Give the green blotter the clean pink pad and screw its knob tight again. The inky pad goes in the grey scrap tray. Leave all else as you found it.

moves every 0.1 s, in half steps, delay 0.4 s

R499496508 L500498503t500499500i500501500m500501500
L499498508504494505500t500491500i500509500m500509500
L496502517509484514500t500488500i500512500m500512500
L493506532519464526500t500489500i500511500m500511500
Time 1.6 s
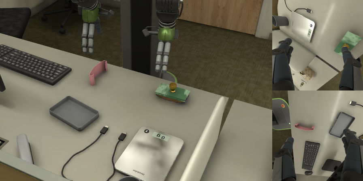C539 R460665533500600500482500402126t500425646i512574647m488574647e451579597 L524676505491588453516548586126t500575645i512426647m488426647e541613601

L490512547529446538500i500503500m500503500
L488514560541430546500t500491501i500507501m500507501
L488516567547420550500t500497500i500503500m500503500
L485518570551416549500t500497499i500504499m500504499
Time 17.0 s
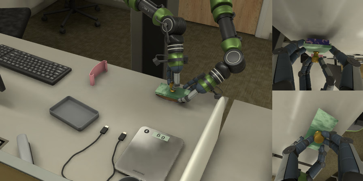C539 R536710522500600501477499597020t500483645i512519646m488519646e481635606 L547718517438572531456501410061t500539645i512460647m488462647e581630587

Rm500507500
hold
hold
hold
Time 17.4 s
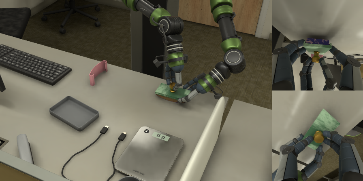C539 R536709521500600500471500596026t500479644i512522646m488523646e481635606 L547718516438572531456501410061t500539645i512460647m488462647e581630587

R498498501t500499500
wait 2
R497498503500538500500
R497498503500578500500
R498498501500614500500
R498500501500632500500
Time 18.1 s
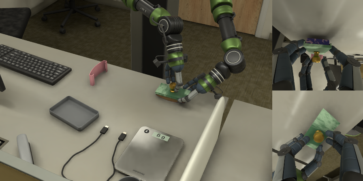C539 R536709522500600500471500596041t500470645i512529646m488529646e480635606 L547718516438572531456501410061t500539645i512460647m488462647e581630587

R500498500498640501500
R498498501498644501500
R498496501500644503500
R498496501501644502500
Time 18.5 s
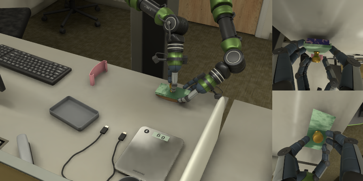C539 R536709522501600501522499598041t500470645i512529646m488529646e485633603 L547718516438572531456501410061t500539645i512460647m488462647e581630587

R497496503501644502500
R497498503501644502500
R497498503501644502500
R497498503501644502500
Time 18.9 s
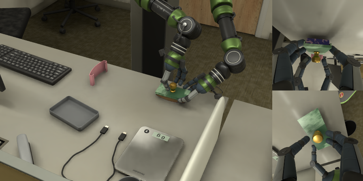C539 R536710522501600500580499560041t500470645i512529646m488529646e493629596 L547718516438572531456501410061t500539645i512460647m488462647e581630587

R497496503501644502500 L498498501
R495496504501644502500
R495496504503644500500
R495498504502644499500 L498498501
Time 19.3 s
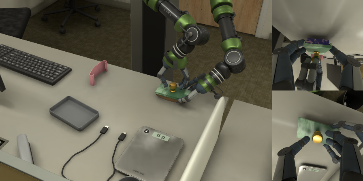C539 R536710522501600500599499483041t500470645i512529646m488529646e502620582 L547718516438572531456501410061t500539645i512460647m488462647e581630587

R498498504502644499500
R498498504502642499500
R500496503502642499500
R498498504502644499500i500499500m500499500
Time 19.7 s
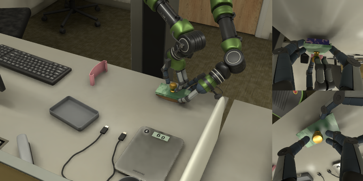C539 R536710522500600500547499412041t500470645i512529646m488529646e502612570 L547718516438572531456501410061t500539645i512460647m488462647e581630587

R500498503502644499500t500501500
R498498504502644499500t500510498i500492498m500493498
R498498501502644499500t500503500i500497500m500497500
R497498503502644499500t500509498i500492499m500493499
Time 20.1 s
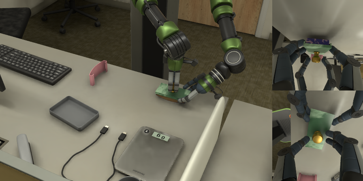C539 R536710522500600499479499402041t500470645i512529646m488529646e495618574 L547718516438572531456501410061t500539645i512460647m488462647e581630587

R498498501499644498500t500498501i500501501m500502501
R500498503499642498500m500501501
R500498503499620498500t500496502
R501498502499588498500t500499501i500499500m500500501
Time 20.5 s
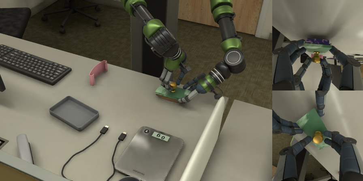C539 R536710522500600500409500457031t500476644i512524646m488524646e484629589 L547718516438572531456501410061t500539645i512460647m488462647e581630587

R500498500499554498500t500509500i500492500m500491500
R501500502499528498500t500504499i500497499m500496499
Rt500501500i500500501m500499500
R500500503500498500500t500499500i500496500m500495500
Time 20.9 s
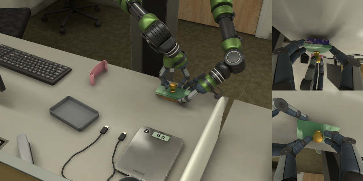C539 R536710522500600501402500521034t500474645i512524646m488525646e480633599 L547718516438572531456501410061t500539645i512460647m488462647e581630587

R497498503498462501500t500499501i500496501m500496501
R497498503498418501500i500495500m500495500
R498498501500380500500t500506498i500496498m500496498
R501498502500360500500t500518493i500488495m500488495
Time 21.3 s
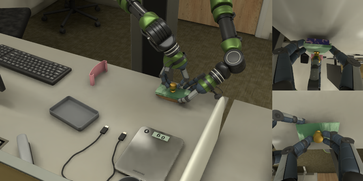C539 R536710522501600500408501538026t500478645i512521646m488521646e479634602 L547718516438572531456501410061t500539645i512460647m488462647e581630587

R501496502502354499500t500528486i500480491m500481491
R500496503500354497500t500529485i500478490m500479490
R500494503502354499500t500528486i500477490m500478490
R498494504502354499500
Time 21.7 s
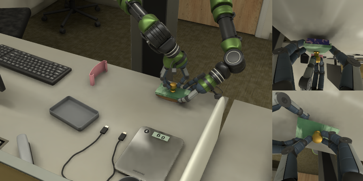C539 R536710522499600500400499495021t500478645i512517646m488516646e480633598 L547718516438572531456501410061t500539645i512460647m488462647e581630587

R498494504502354499500
R498494504502354499500
R498494504501354502500
R498494504501354502500
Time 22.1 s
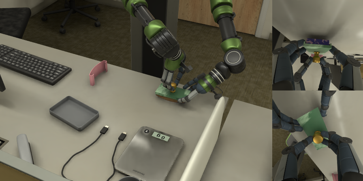C539 R536710522500600499436499423018t500481644i512517646m488516646e487626584 L547718516438572531456501410061t500539645i512460647m488462647e581630587

R498494504501354502500
R498494504501354502500
R497494503500354500500
R495496504500354500500
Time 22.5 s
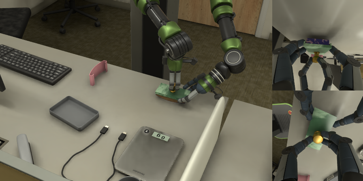C539 R536710522501600499523499403018t500481644i512517646m488516646e499614571 L547718516438572531456501410061t500539645i512460647m488462647e581630587

R495496504498354501500
R497496503498354501500
R497496503498354501500
R497496500498354501500
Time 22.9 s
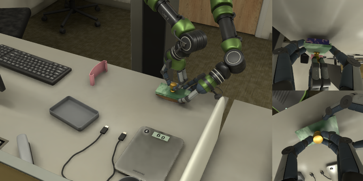C539 R536710522501600500582499442018t500481644i512517646m488516646e504613573 L547718516438572531456500410061t500539645i512460647m488462647e581630587

R496496501498354501500
R498496501496354501500
R498496501497354500500
R498496501496354498500
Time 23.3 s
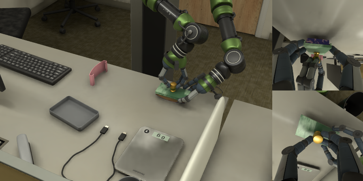C539 R536710522502600501598498520018t500481644i512517646m488516646e500622585 L547718516438572531456500410061t500539645i512460647m488462647e581630587

R498496501496358498500
R498496501496362498500
R500496500496386498500t500516494i500486495m500487495
R499496498497424497500t500502500i500499500m500499500
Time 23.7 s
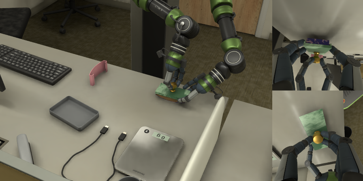C539 R536710522500600502552499585018t500481644i512517646m488516646e491631598 L547718516438572531456500410061t500539645i512461647m488462647e581630587

R500494497497460497500t500499500i500501500m500501500
R500496500t500498500i500503500m500503500
Rt500497499i500503499m500503499
Rt500493500i500509500m500509500
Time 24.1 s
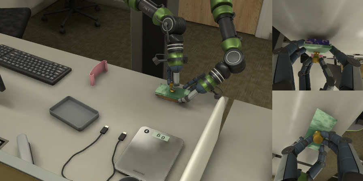C539 R536710522499600500477499597019t500480644i512517646m488516646e481635606 L547718516438572531456500410061t500539645i512461647m488462647e581630587

Rt500491500i500509500m500511500
Rt500494501m500508501
hold
R498498501 Le500506503
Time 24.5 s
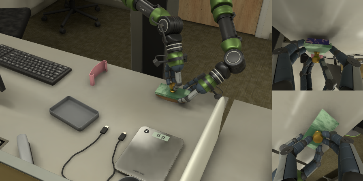C539 R536709522500600500470500596026t500477644i512520646m488519646e480635606 L547718516438572531456501410061t500539645i512461647m488462647e581630587

Ri500501500e500514500 Le499516508
Re498522501 Le499526514
Le499528514
hold
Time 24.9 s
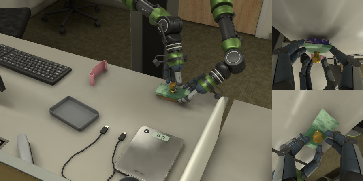C539 R536709522500600500471500596041t500470645i512528646m488528646e480635607 L547718516438572531456500410061t500539645i512461647m488462647e581630587

hold
hold
R500500503
hold
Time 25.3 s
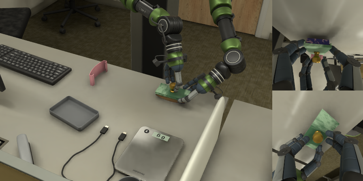C539 R536709522500600500471500596042t500470645i512529646m488529646e480638607 L547718516438572531456500410061t500539645i512461647m488462647e581634589

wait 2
R498498501500540500500
R498500501502582499500
R498498501500618500500
R499498498500634500500
R500498500498642501500
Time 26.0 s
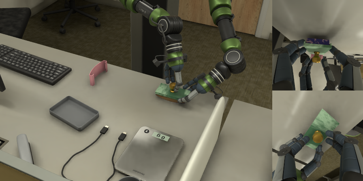C539 R536709522500600500471500596042t500470645i512529646m488529646e480639607 L547718516438572531456501410061t500539645i512461647m488462647e581635590

R499498498498644501500
R498498501500644503500
R498498501501644502500
R497496503501644502500
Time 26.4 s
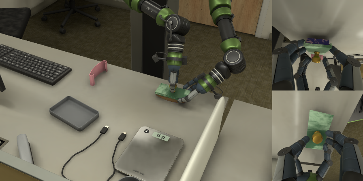C539 R536709522501600501523499597042t500470645i512529646m488529646e484637604 L547718516438572531456501410061t500539645i512461647m488462647e581635590

R497496503501644502500
R497496503501644502500
R498498504501644502500
R497498503501644502500
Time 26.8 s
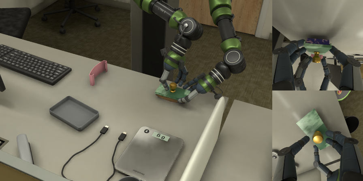C539 R536710522501600500586499550042t500470645i512529646m488529646e495631593 L547718516438572531456500410061t500539645i512461647m488462647e581635590

R497498503501644502500
R497496503501644502500
R497496503503644500500
R500496503503644500500
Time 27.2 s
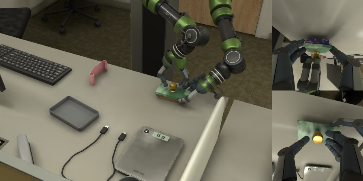C539 R536710522501600500596499472042t500470645i512529646m488529646e502623581 L547718516438572531456500410061t500539645i512461647m488462647e581635590

R500498503502644499500
R500498503500644500500
R500500503500644500500t500502500i500498500m500498500
R500498503500644500500i500499500
